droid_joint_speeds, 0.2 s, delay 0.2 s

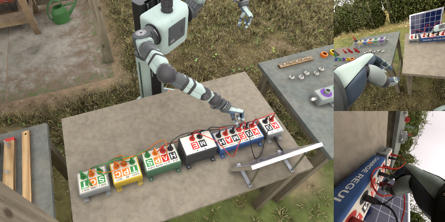R joints 100 27 47 80 3 23 -114, 701 -140 93, 69 -30 -66, 49 87 11, 1, tips 12 29 105, 16 48 106, 5 38 53, -9 36 46. L joints 170 19 -67 127 -57 -24 -22, 348 373 254, 6 -54 -84, -99 -12 0, 14, tips 13 -21 105, 12 -58 105, 6 -37 63, -8 -34 56. Torso joints 712. Base. Camera 907 -945 1238, -39 43 -81, 74 67 0

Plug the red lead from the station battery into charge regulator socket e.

[-0.01, -0.01, 0.00, -0.02, -0.03, 0.01, -0.01, 1.00, 0.000, 0.000, 0.000, 0.000, 0.000, 0.000, 0.000, 0.000, 0.000, 0.000, 0.000, 0.000, 0.00, 0.00, 0.00, 0.00, 0.00, 0.00, 0.00, 0.82, 0.000, 0.000, 0.000, 0.000, 0.000, 0.000, 0.000, 0.000, 0.000, 0.000, 0.000, 0.000, 0.000, 0.000, 0.000, 0.00]
